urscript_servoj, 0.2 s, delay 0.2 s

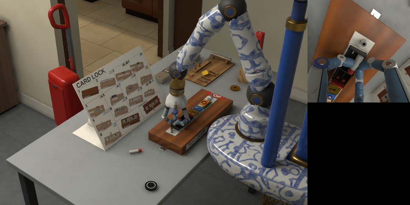R joints -5 20 13 134 -9 27 25, 373 97 63, 1 1 -100, 100 0 1, 8, tips 0 -19 133, 7 6 132, -7 6 132. Torso joints 580. Base. Camera -417 1313 1151, 49 -66 -56, -80 -60 0
servoj([-0.0805, 0.3484, 0.2355, 2.3317, -0.1594, 0.4657, 0.4449])
rq_move(240)
set_thumb([0.000, -0.019, 0.133])
set_index([0.007, 0.006, 0.132])
set_middle([-0.007, 0.006, 0.132])
set_torso([0.580])
set_base([0.000, 0.000, 0.0000])

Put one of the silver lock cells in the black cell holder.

servoj([-0.0696, 0.3198, 0.2468, 2.3271, -0.1424, 0.4992, 0.4293])
rq_move(255)
set_thumb([0.000, -0.012, 0.130])
set_index([0.000, 0.001, 0.127])
set_middle([-0.001, 0.001, 0.127])
